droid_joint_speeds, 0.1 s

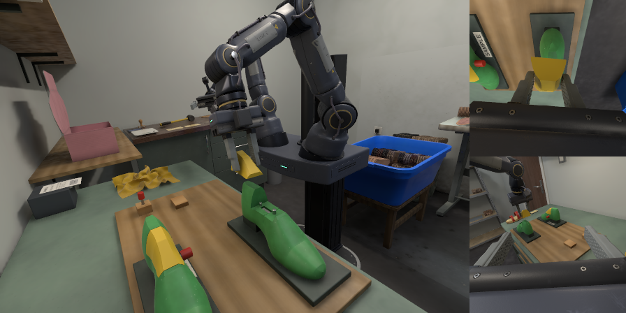R joints 4 -2 -29 135 77 72 44, 369 -176 286, 58 81 -7, 81 -58 -10, 110. L joints -41 38 -54 87 -8 62 82, 509 281 183, 4 31 -95, -99 12 0, 41. Torso joints 495. Base. Camera 771 671 356, -49 -81 -31, -84 54 -9

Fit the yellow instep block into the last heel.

[0.00, 0.00, 0.00, 0.00, 0.00, 0.00, 0.00, 0.00, 0.42, -0.09, -0.04, -0.02, 0.03, -0.11, -0.20, 0.75, 0.000, 0.000, 0.000, 0.00]
